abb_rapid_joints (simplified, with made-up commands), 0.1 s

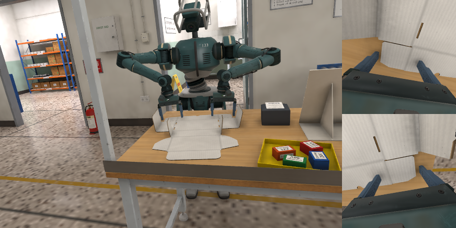R joints 97 41 -120 112 -93 61 -110, 404 -154 17, 0 8 -100, 0 -100 -8, 105. L joints 80 41 -98 110 -101 75 -110, 409 131 16, 0 -7 -100, -1 -100 7, 105. Torso joints 349. Base. Camera 1680 50 414, -95 -15 -28, -13 99 -11
T_ROB_R: MoveAbsJ [96.7,41.1,-119.5,111.7,-93.0,60.5,-110.1], v10, fine, tool0;
T_ROB_R: g_MoveTo 104.6;
T_ROB_L: MoveAbsJ [79.5,40.7,-98.0,109.5,-101.3,75.0,-110.2], v10, fine, tool0;
T_ROB_L: g_MoveTo 104.9;
Set_torso [348.5];
Set_base [0.0,0.0,0.0];

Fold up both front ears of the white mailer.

T_ROB_R: MoveAbsJ [96.0,40.5,-119.1,111.4,-92.9,59.6,-109.8], v30, fine, tool0;
T_ROB_R: g_MoveTo 104.8;
T_ROB_L: MoveAbsJ [79.1,39.6,-97.8,109.0,-101.2,74.5,-109.6], v50, fine, tool0;
Set_torso [347.7];
